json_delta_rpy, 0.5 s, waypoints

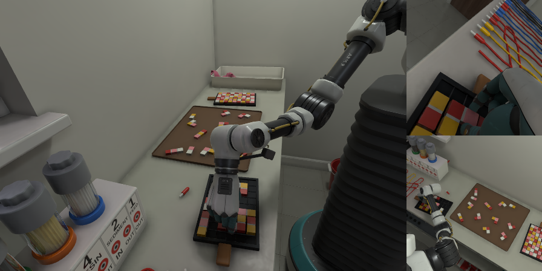R 616 -253 27, -1 5 -100, 84 55 2, 7, tips 15 32 124, 16 63 125, 7 45 63, -10 42 56, -22 42 51. Base. Camera 888 -28 526, -56 -63 -53, -72 69 -7

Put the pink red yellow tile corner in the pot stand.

{"arm": {"position": {"x": 0.1, "y": 0.4, "z": -1.5}, "grip": 0.15, "thumb": {"thumb_x": -0.1, "thumb_y": -5.2, "thumb_z": 0.2}, "index": {"index_x": -0.4, "index_y": 5.0, "index_z": 0.1}, "middle": {"middle_x": 0.0, "middle_y": 0.0, "middle_z": 0.3}, "ring": {"ring_x": 0.3, "ring_y": -0.1, "ring_z": 0.0}, "little": {"little_x": 0.7, "little_y": -0.8, "little_z": 0.8}}}
